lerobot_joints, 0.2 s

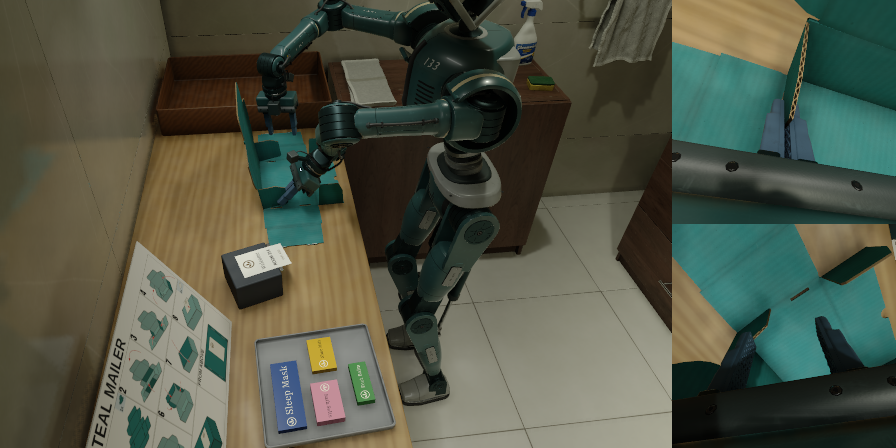R joints 89 42 -100 93 -86 83 -22, 470 -201 114, -11 1 -99, -95 30 10, 62. L joints 92 3 -132 101 -141 69 -50, 488 25 29, 68 8 -73, 12 -99 1, 2. Torso joints 486. Base. Camera 505 1235 986, -10 -75 -66, -99 13 1
{"right_j1.pos": 89.5, "right_j2.pos": 41.9, "right_j3.pos": -100.2, "right_j4.pos": 93.4, "right_j5.pos": -86.0, "right_j6.pos": 83.1, "right_j7.pos": -21.6, "right_grip.pos": 57, "left_j1.pos": 92.4, "left_j2.pos": 3.3, "left_j3.pos": -132.0, "left_j4.pos": 100.5, "left_j5.pos": -141.0, "left_j6.pos": 69.4, "left_j7.pos": -49.6, "left_grip.pos": 2, "t1.pos": 485.9, "forward.pos": 0.0, "left.pos": 0.0, "turn_left.pos": 0.0}

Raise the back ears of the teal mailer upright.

{"right_j1.pos": 89.2, "right_j2.pos": 40.5, "right_j3.pos": -100.1, "right_j4.pos": 91.8, "right_j5.pos": -85.9, "right_j6.pos": 83.1, "right_j7.pos": -21.8, "right_grip.pos": 57, "left_j1.pos": 92.0, "left_j2.pos": 3.4, "left_j3.pos": -132.0, "left_j4.pos": 99.5, "left_j5.pos": -140.4, "left_j6.pos": 68.2, "left_j7.pos": -50.3, "left_grip.pos": 3, "t1.pos": 485.6, "forward.pos": -0.1, "left.pos": 0.1, "turn_left.pos": 0.0}
